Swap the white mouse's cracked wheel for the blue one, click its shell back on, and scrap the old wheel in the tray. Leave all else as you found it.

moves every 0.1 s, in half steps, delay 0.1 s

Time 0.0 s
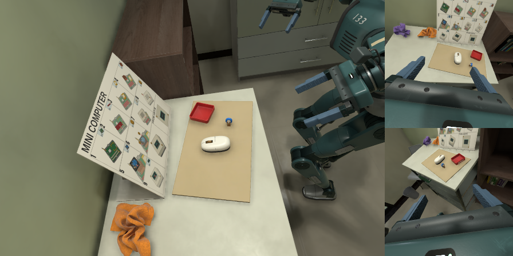C551 R559641477445550433428512568110e625652568 L548617352415553504510508599110e650626315

hold
B500501501
B501505503
B503510505
B505516508
B506520510
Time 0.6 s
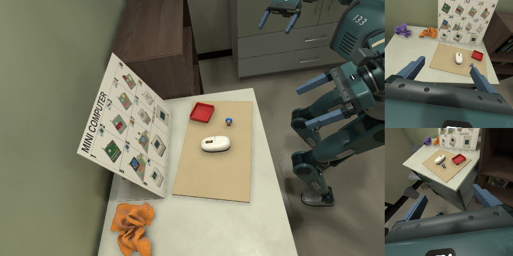C551 R558641475445550433427512567110e623652566 L548616349415553503509508599110e650626314

B507524513
B508528514
B509532516
B510534517
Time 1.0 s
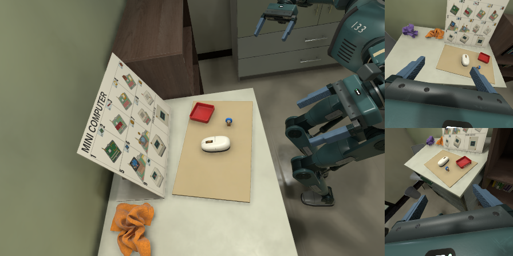C551 R552641463448550431425512565110e613652556 L546616337415553500505508600110e650626305

B510535519
B510536519
B510537519
B510537519
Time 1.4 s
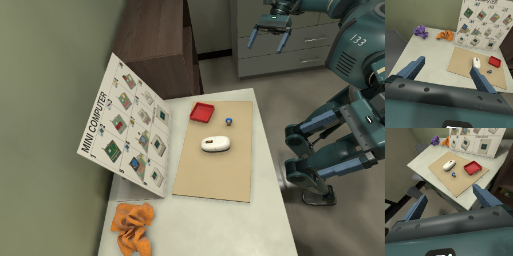C551 R543641443452550428421512560110e599652540 L544616317415553496500508600110e649626291

B510536519
B509534518
B509531516
B508528515
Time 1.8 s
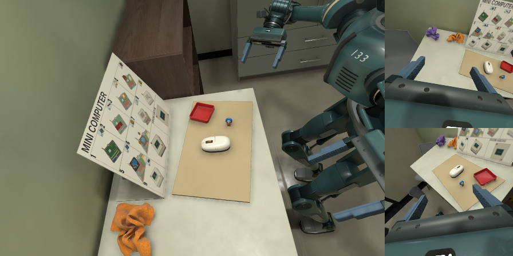C551 R535641423456550425418512556110e586652523 L543617297416553491494508600110e650626277

B507524513
B506520511
B505516508
B503512506
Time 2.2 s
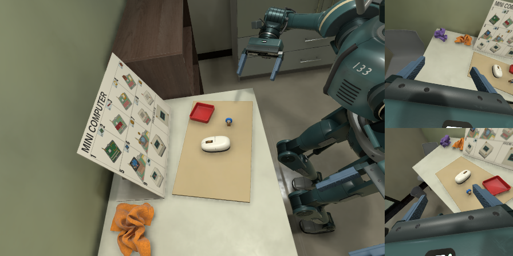C551 R530641408459550424416511553110e577652511 L544617283416553488490508599110e651626268

B502506503
hold
hold
hold
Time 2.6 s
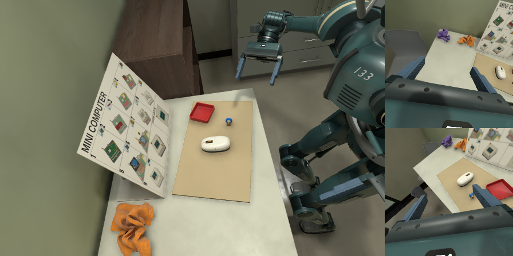C551 R529641404460550423415511552110e574652507 L544617279416553487489508599110e651626265

hold
hold
hold
R486508497500500500460 L487504511500500500479
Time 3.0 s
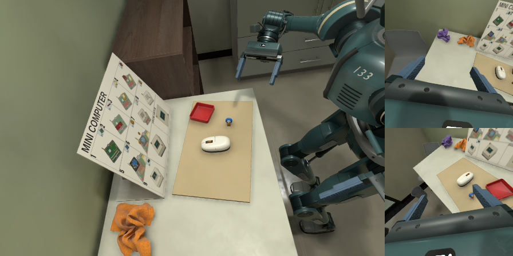C551 R529641404460550423415512552110e574652507 L544617279416553487489508599110e651626265

R467518495500500500460 L474510524500502498500
R449532492500502496460 L453516542502502496500
R437538491501504492460 L441522557502502496500
R439538491502508480460 L429526568502504496500
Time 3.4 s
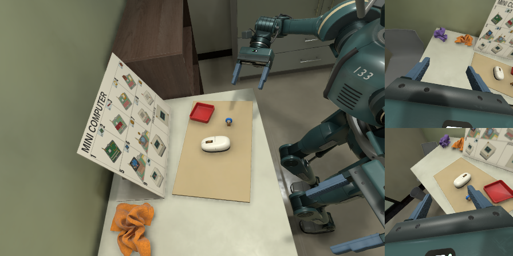C551 R521646403460551423416513552082e572655505 L537619286417555488490507599089e645622261

R445534491501512470460 L424528573502504496500
R451534490503514464468 L424530579504502496500
R451534490503514464500 L429532582503502494500
R451532490503514464500 L433534588501504494500e306554512
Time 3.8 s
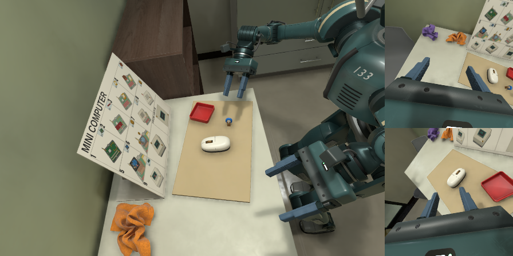C551 R509654401467561428426530559045e564657497 L521626302419558491493506600089e613620252

R451530488503514464500 L440534593502504496500e327546539
R451530486503516464500 L450534599502504496500e348538555
R452528484503516466500 L458538600502504496500
R454526480503514466500 L467540603503506494500
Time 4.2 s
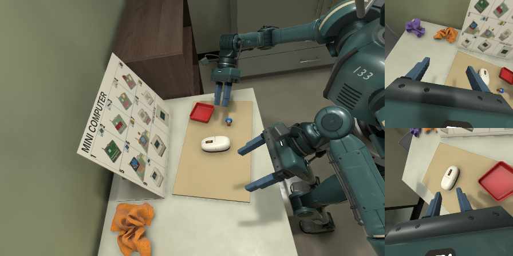C551 R498660398478570432443547568037e555656488 L508633322421561493495505600089e575630259

R454526478503514464500 L477540604503506494500
R456522474503514464500 L487540607504504496500e416500573
R457518469503514466500 L495544609502504496500e429470566
R463512469503514470500 L495546603502504496500e439466567
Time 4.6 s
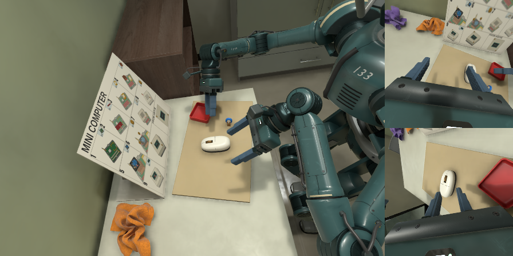C551 R488666392491576436465558574037e546653476 L504642345424565497498503600089e553635275

R471508468502512474500 L492552599503504494500e447474567
R480506476500508482500 L481562590503504494500e457492564
R489502483501504488500 L473570581503504494500e465516563
R495500492501502494500 L465572561504504496500
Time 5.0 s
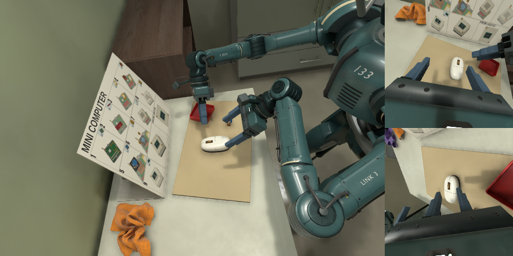C551 R483667386500578437481561577037e540649465 L501655366426568500501501600089e541629290

L461566537502504496500
L467546517
R500500500 L478530506
L490516501
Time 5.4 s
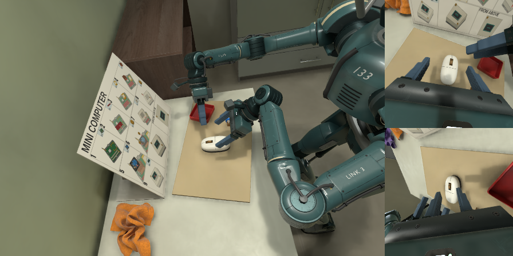C551 R483667385501578438483561577037e539648463 L494667373428569501502501600089e537635297

L496506500
hold
hold
hold
R501506492500500500464 L496514504502500500482
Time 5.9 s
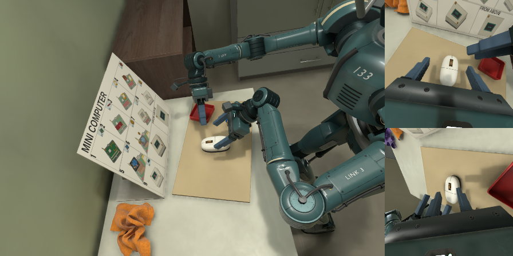C551 R483667385501578438483561577037e539649463 L493668373428569502503500600089e537637297

R504514482 L493532509
R505524467 L491552513
R507530459 L491562513
R509530459 L493554509
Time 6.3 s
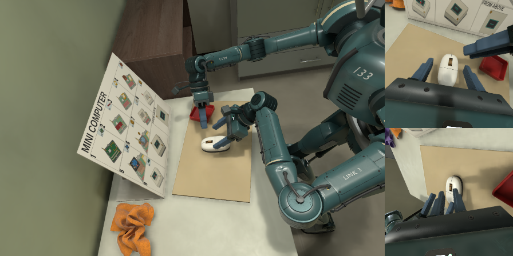C551 R483670382501578438483561577016e539650461 L491675375428569502503500600071e537640299

R509530465 L496538504
R508524475 L500522502500502500500
R507518483 L500510500500502500482
R503510490 L500504500
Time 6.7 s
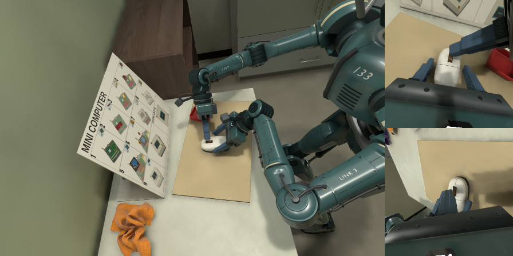C551 R485676374501578438483561577000e539653457 L490684376428569503503500600071e538645300

R502506496 L500502500
hold
hold
R500500500
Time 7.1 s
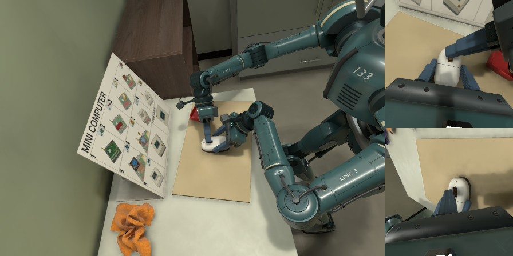C551 R486678373501578438483561577000e539654456 L490684376428569503503499600057e538645300

L500500500500500500494
hold
hold
R500500504
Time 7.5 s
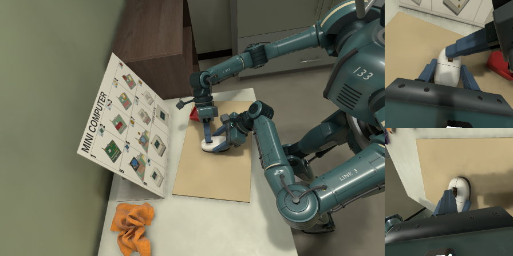C551 R486678373501578438483561577000e539654456 L490684376428569503503499600057e538645300

R499502506
R499512506
R498520502
R500522500 L500496500
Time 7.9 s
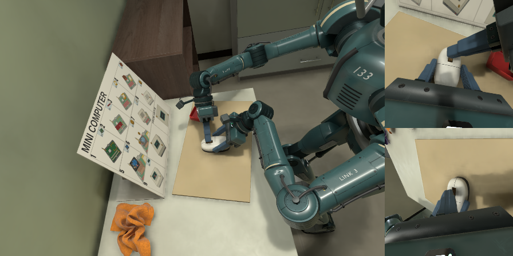C551 R486679374501578438483561577000e539654457 L490684376428569503503499600057e538645300

R500530500 L500490500
R500534500502500498500 L500484500
R498536500 L500478500e494480504
Le494480502
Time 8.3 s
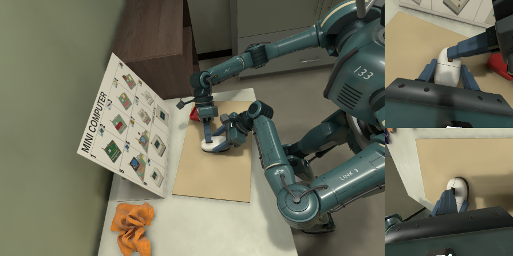C551 R486679373501577436482563575000e540655457 L490684376429570503503500600057e538645300

R500538502
hold
hold
R500548502 L500476502
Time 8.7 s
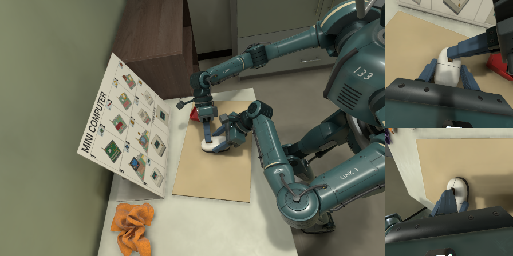C551 R486679373502576435482564575000e540655457 L490684376429571503504500600057e538643299

R500556502 L500474502
R500558502 L500472502
L500470502
hold
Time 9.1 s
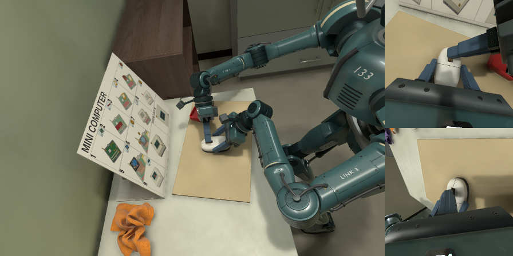C551 R486679373501575434482565574000e540655457 L490684376430571503503500600057e538643299

hold
R500544502 L500482502
R500528502 L500494502
R500514502 L500498502
R498502500 L500500502
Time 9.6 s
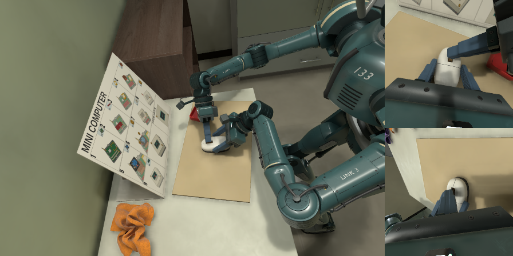C551 R486679373502576435482564575000e540655457 L491684376428570503504500600057e538644299

R500498496
R501496492
R501498494 L500500500
R500504498
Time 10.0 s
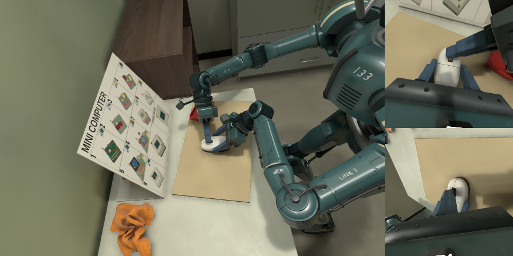C551 R486679373502578437483562577000e539654456 L490684377428569503503499600057e538644300

R500512500500502500500
R500520500
R500528500 L500496500
R498536500 L500490500
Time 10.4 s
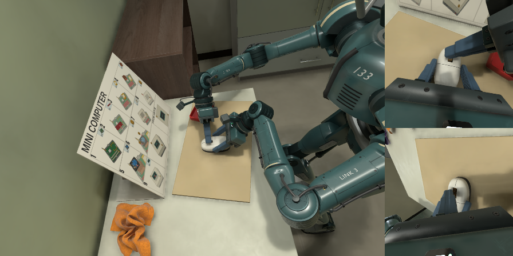C551 R486679372501578437483562576000e539654456 L490684376428569503504499600057e538644300

R498542500 L500484500
R500544500 L500478500
R500546500
hold
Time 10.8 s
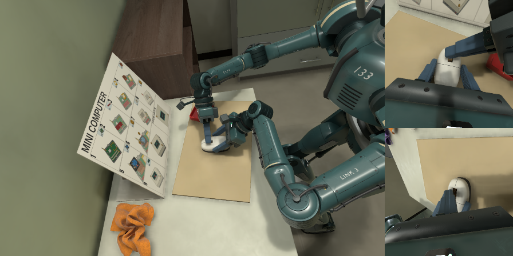C551 R486679372501576435483564575000e540655457 L490684376429570503504499600057e538644299

hold
R500552502 L500476500
R500558502 L500474500
R500560502 L500470502
R500562502 L500468502
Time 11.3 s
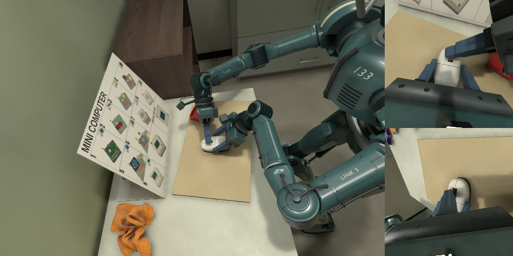C551 R486679372501576434483565574000e540655457 L490684376429571503504499600057e538644299

L500466502
hold
hold
hold
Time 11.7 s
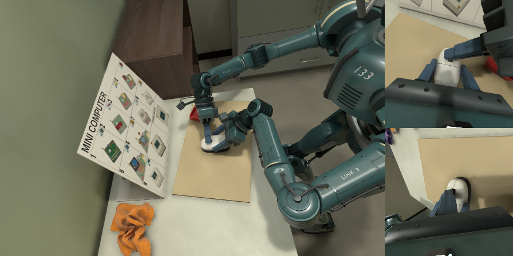C551 R486679372501575434482565574000e540655457 L491682376430571503503500600057e538643299

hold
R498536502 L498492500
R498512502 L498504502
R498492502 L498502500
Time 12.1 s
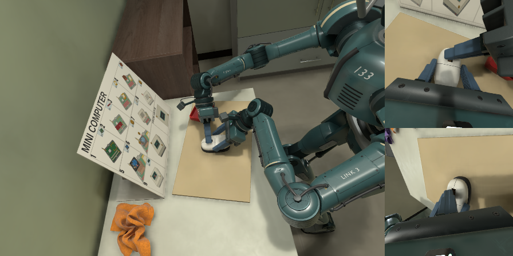C551 R486679372501576435483564574000e540655457 L491682376429571503503499600057e538643299

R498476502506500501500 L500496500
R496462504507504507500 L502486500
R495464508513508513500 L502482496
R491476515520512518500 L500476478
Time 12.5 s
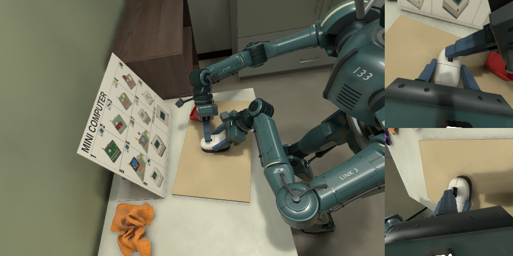C551 R486675373499579439483560578000e538652457 L490681376428569503504499600057e538643299

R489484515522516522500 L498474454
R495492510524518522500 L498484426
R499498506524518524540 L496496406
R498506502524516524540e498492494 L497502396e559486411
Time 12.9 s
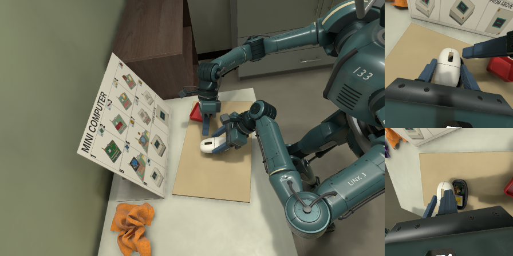C551 R484671376480586453484545588000e537647459 L490676367428569503503500600055e541640291

R500508498524516524540 L497502398e565484416
R502510496524518524540 L496500408e562484431
R502510496524518524535 L497500420500500500496
R502510496524518524500 L499500442498498500509
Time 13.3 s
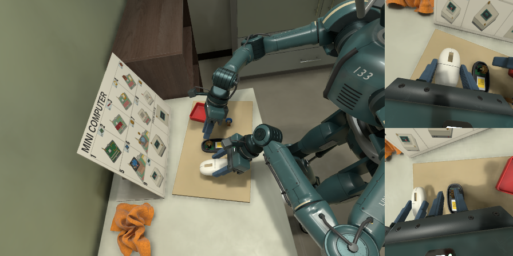C551 R484672376459587472490526596030e536644457 L489676346428569503504499600054e555637273

R502510496524516522500 L499502466
R502508498522514520500 L499500484
R502506498520512518500 L499500492
R500504498513510513500
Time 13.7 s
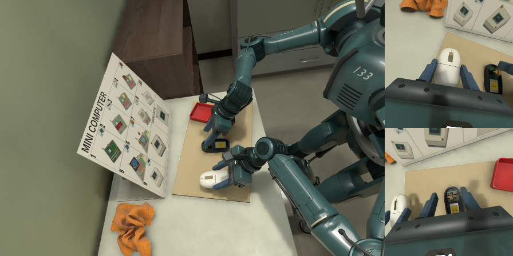C551 R484674375442581493499508600056e535642451 L489676337428569502503500600055e561636267

R500504500509506509500
hold
R502500500502502500500
hold
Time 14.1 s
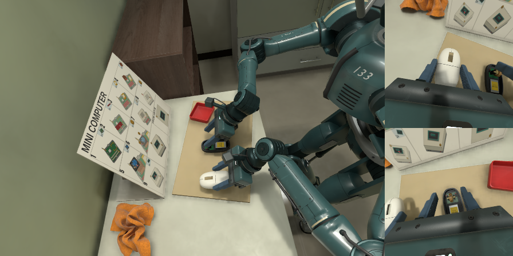C551 R484675375436577502503500600056e535641447 L489676336428569502503500600055e562636267

R500500498500500500500
hold
hold
R498518500500498500478
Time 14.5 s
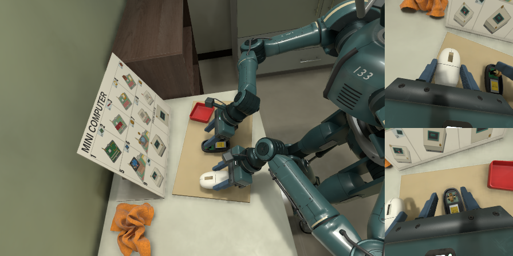C551 R484674374436577502504500600056e534641447 L489676336428569502503500600055e561636267

R498534500
R498538502500498500500
R500534500
R500524500500498500500
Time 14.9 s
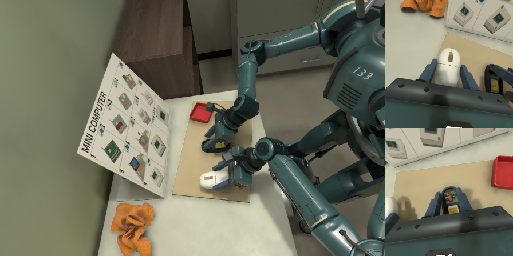C551 R484681375436577501502500600034e535644447 L489676336428569502503500600055e561636267

R502514500
R500504500
hold
R500500500500500500488
hold
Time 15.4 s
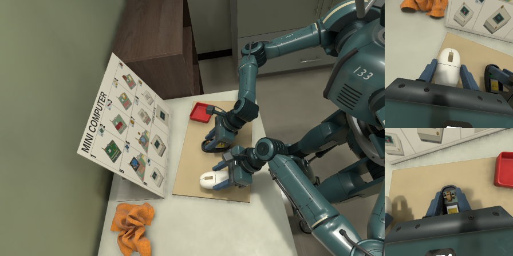C551 R484683375436577501502500600034e536646448 L489676336428569502503500600055e561636267

hold
hold
R500500500500500500496
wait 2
R500490500
R500478502
